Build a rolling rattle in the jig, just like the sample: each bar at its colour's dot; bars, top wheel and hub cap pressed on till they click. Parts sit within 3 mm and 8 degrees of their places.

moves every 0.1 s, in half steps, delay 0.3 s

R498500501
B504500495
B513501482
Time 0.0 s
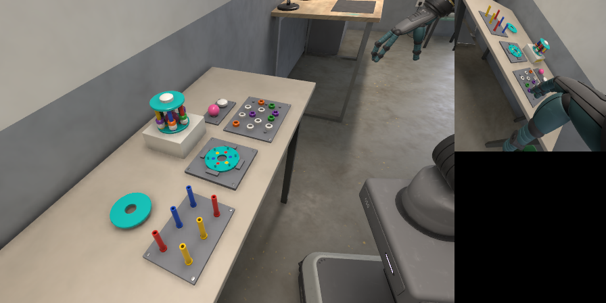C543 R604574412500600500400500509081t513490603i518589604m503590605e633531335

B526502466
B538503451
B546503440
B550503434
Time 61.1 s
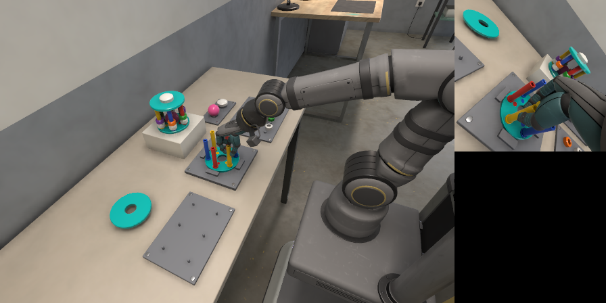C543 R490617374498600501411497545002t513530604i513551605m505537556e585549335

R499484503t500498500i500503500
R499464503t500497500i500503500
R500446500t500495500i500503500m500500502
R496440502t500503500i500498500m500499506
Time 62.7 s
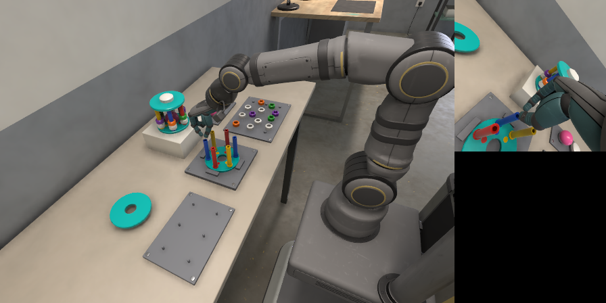C543 R473607382500600500410500544000t513532604i514548604m505536562e569547342

Rt500504500i500496500
R500502500t500504500i501495500
R501512502t500502500i500497500
R501524502t500505498i501495498m500500499
R501536502t500505498m500500498
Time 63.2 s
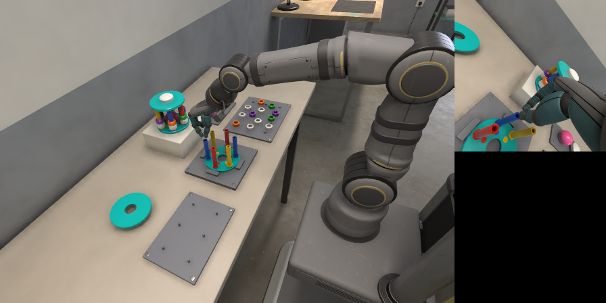C543 R473607382500600500410500544000t513534605i513547605m505536562e569547342

R498536501
R498506501
R503484497t501507499i501496499m500500498
R521476469m500500498
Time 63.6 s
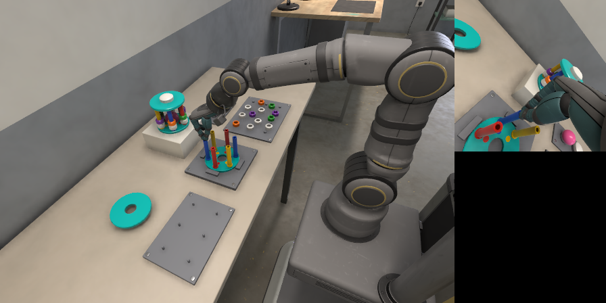C543 R473610382500600500410500544000t512534605i514543605m505536561e568547343

R541478440t501505499i500498499
R540498442i500498499m500500501
R523516468t501503498
R505532491t501504499m500500502
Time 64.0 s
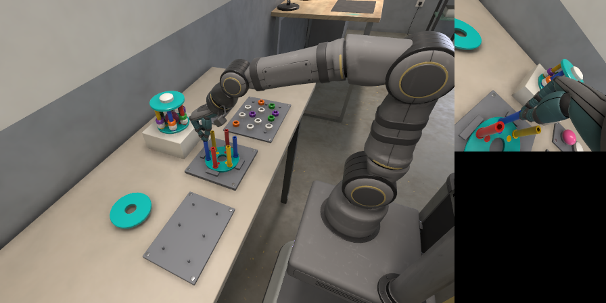C543 R474609381500600500410500544000t512535605i514543606m505537559e570547342

R500534500t501504499i500499500
R501506502i500499500m500500501
R505484502t501509498i501495498m500500499
R537476505t501508498m500500498
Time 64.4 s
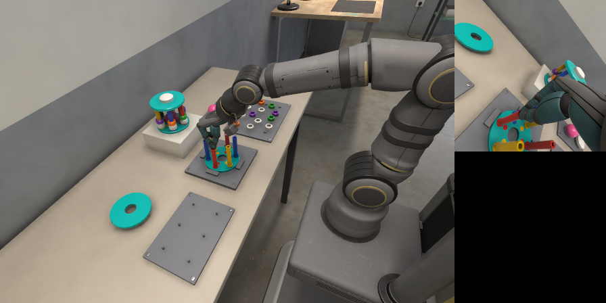C543 R479610373500600500410500545000t512534605i514542605m505536560e576548339

R571478507t501504499i501496499m500500499
R569498506t501504498i500495498
R541518503
R512534503
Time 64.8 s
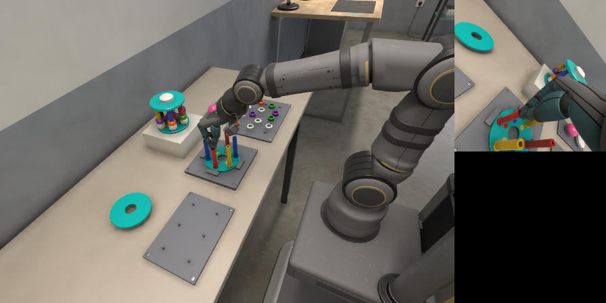C543 R481609374500600500410500545000t512536605i514544606m505536560e578548338

R501534502t501506498i501494498m500500499
R501506502t501507498
R503484507t501508498m500500498
R517478538
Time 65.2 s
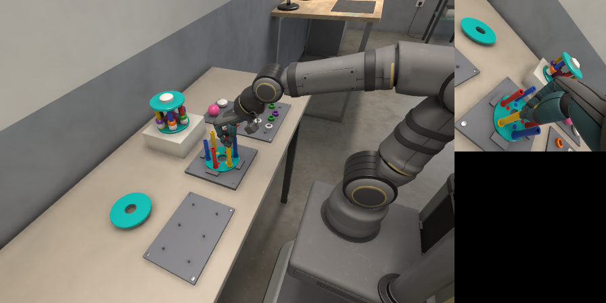C543 R489610374499600500410499544000t512535605i514544605m505536560e585549335

R531478567
R529498564t501505498
R517516538
R504534514
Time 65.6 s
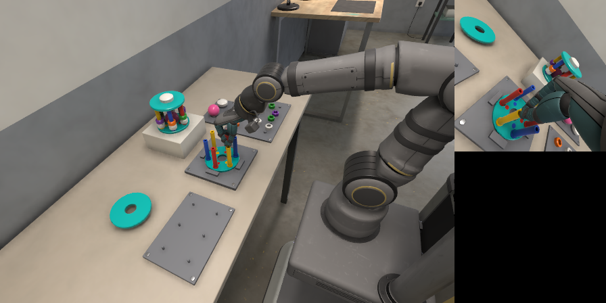C543 R490608376500600500410500544000t512536605i514544606m505537558e586549336

R500536504
R501508502t501507498
R498484505t501508498
R478478534
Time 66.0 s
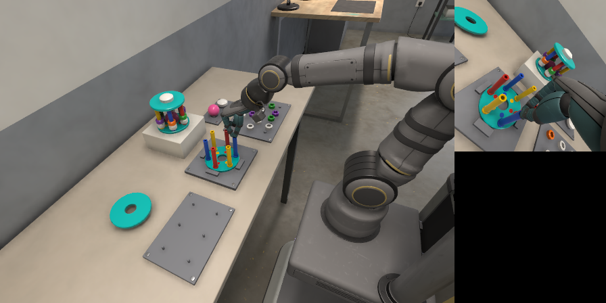C543 R494610384500600500410500544000t512536605i514544606m505536558e586549337

R458478563t501507498
R460500558t501505498
R476518535
R492532512
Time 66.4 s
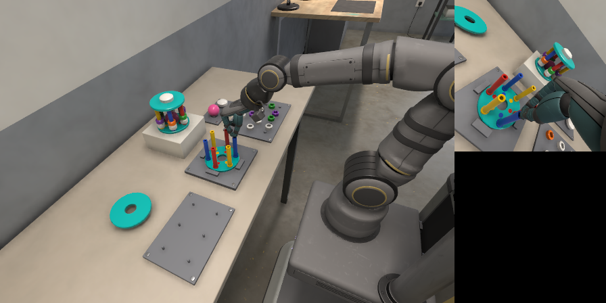C543 R493608385500600500410500544000t512536605i514544606m505536558e585549337

R499534503
R501508502t501507498
R494484501
R458476499
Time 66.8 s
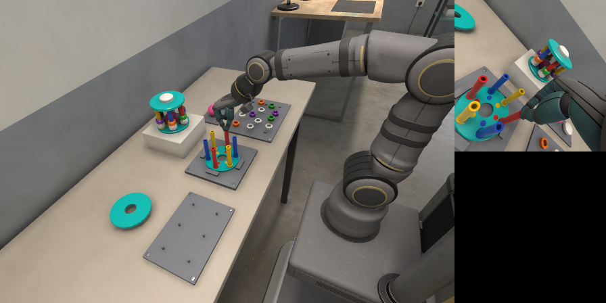C543 R488610392500600500410500544000t512536605i514544606m505536558e577548341

R426478496t501508498
R429498495t501505498
R460518498
R487532499
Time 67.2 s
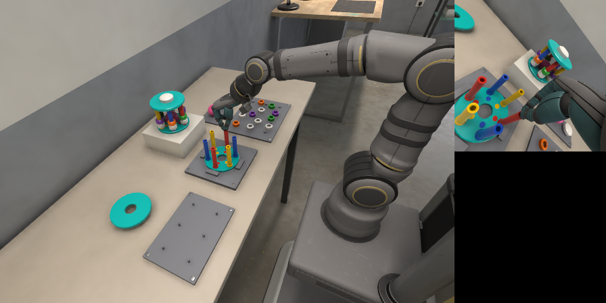C543 R486608392500600500410500545000t512536605i514544606m505536558e576547342

R498534501
R500500500t502506499
R501474502t502508499
R500466500
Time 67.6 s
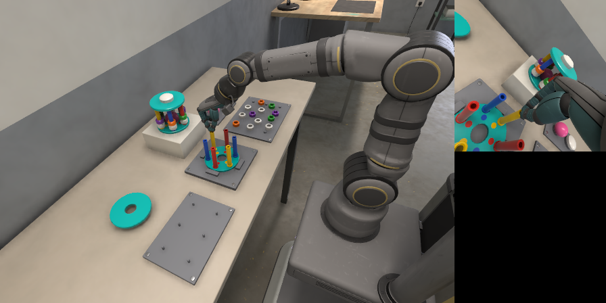C543 R477610392500600500410500544000t512536604i514544606m505536558e568547344

R501472502t501505498
Rt501502499i500497500m500500501
Rt501501499m500500502
Rt501505498i501494498
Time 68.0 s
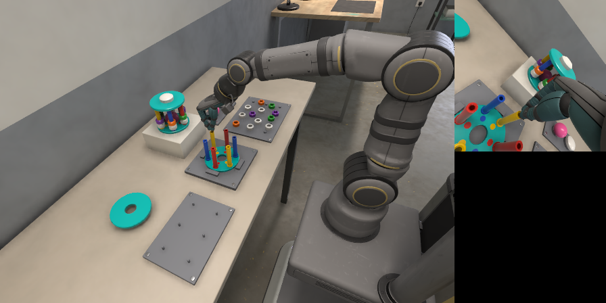C543 R477607392500600500410500544000t512536605i514544606m505536558e569547344

Rt501504499i501496499
Rm500500501
Rt501504499i500499500m500500502
Rt501505498i500497499
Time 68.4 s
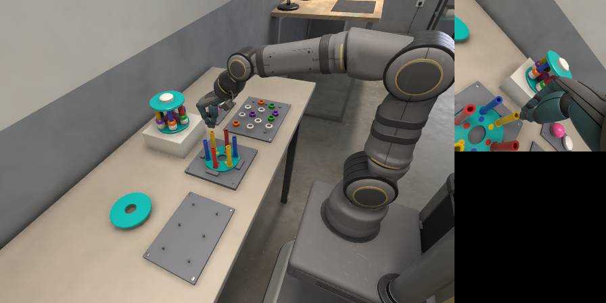C543 R477606392500600500410500544000t512535605i514543605m505536559e569547344

Ri500497499m500500501
hold
Ri501496499m500500499
Rt501505498i501495498m500500498
hold
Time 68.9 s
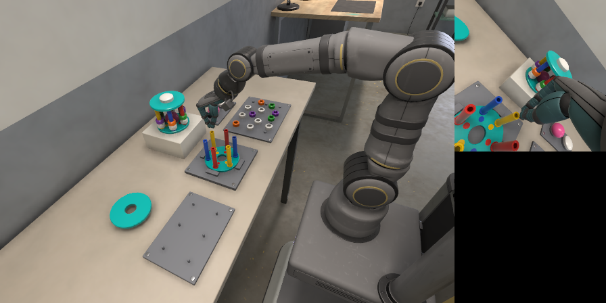C543 R477606392500600500410500544000t512535605i514544606m505536561e569547344

Rm500500498
hold
Rt501502499i501500500m500500501
Rt500490502i499514503m499500513
Rt499473503i499529503m498513534
Rt501463501i502537500m498539543
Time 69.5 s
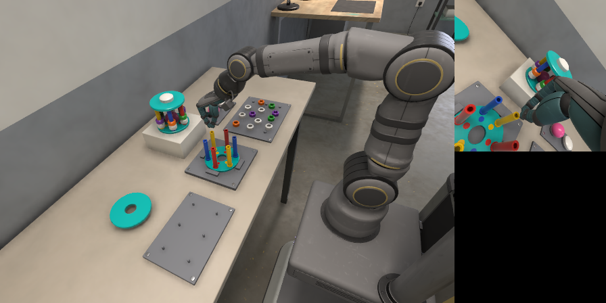C543 R477606392500600500410500544000t512535604i514544605m505536559e569547344

Rt502467498i504533496m499548533
Rt501476496i504521496
Rt500486496m500519502
Rt500493498m500511500
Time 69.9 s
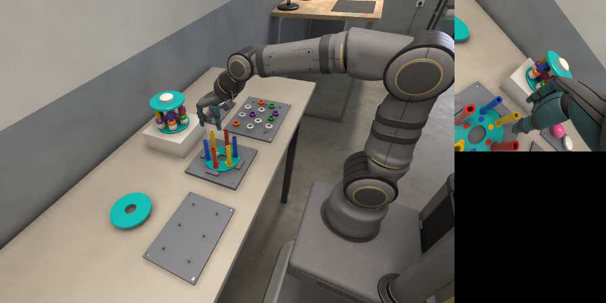C543 R477606392500600500410500544045t512508607i515574608m503556599e569547344

hold
hold
R507498516500484500500t500507501i500498500m500499499
R517496532500470500500t500513501i500492501m500492499
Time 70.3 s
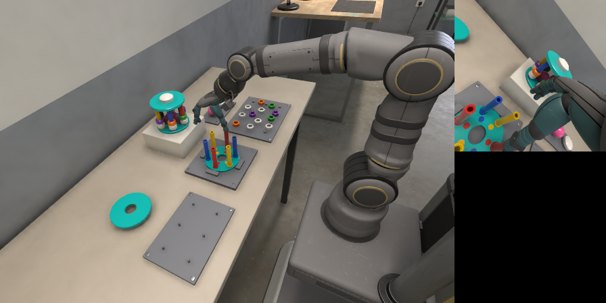C543 R477606392500600500410500544081t513490603i518589604m503587606e569547344

R525500550500458500500t500515501i500488501m500489500
R529504559500454500500t500513500i500486500m500488500
R531510563500454500500t500512500i500488500m500488500
R532512565500452500500t500507500i500488500m500488500
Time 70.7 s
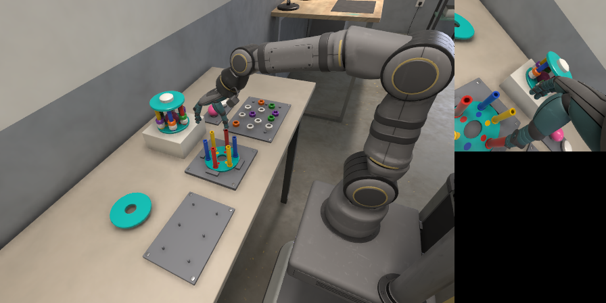C543 R479606395500600500406500535073t513498604i518583605m503584605e569547344

R532514565501452502500t500507500i500495500m500488500
R531516563501452502500i500495500m500495500
R533520562500452500500t499500500i500499500
R533520562500452500500t500503500i500496500m500500499
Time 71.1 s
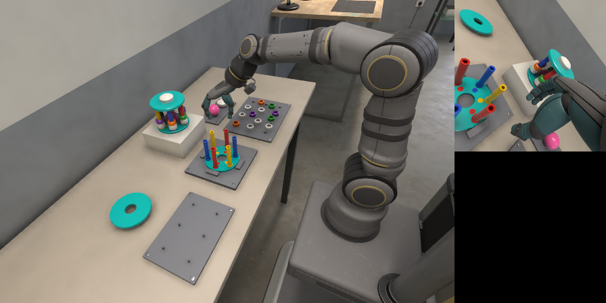C543 R484607405501600500400501508046t513511605i518568605m503570605e563548348

R533522562500454500500t500501500i500498500m500498500
R533522562500454500500t500503500i500498500m500499500
R533522562500454500500t500504499i500498499m500498500
R531522563500452500500t500501500i500499500m501500500
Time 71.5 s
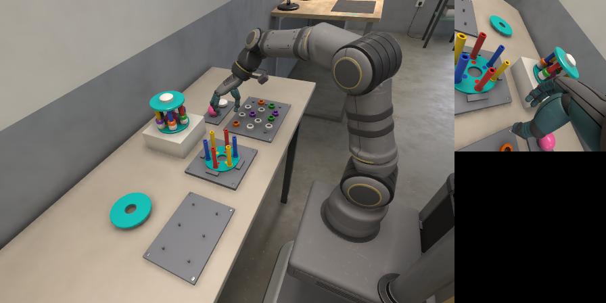C543 R490610416500600500402500480039t513514605i517565605m503566605e554551356

R533522562500452500500t500499500m500499500
R532522560500454500500
R531524558500454500500
R528528553500456500500
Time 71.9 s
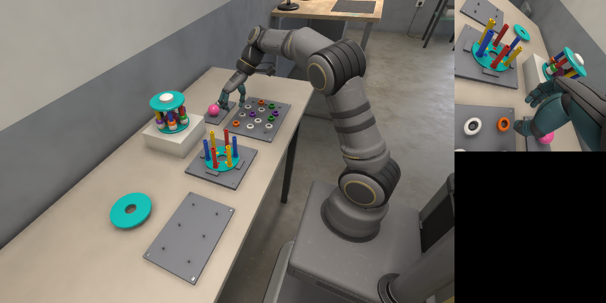C543 R495614427500600500412500453035t513517604i517563605m504564605e547557368

R521538541500468500500
R514542527500482500500
R506532513500492500500
R502516505
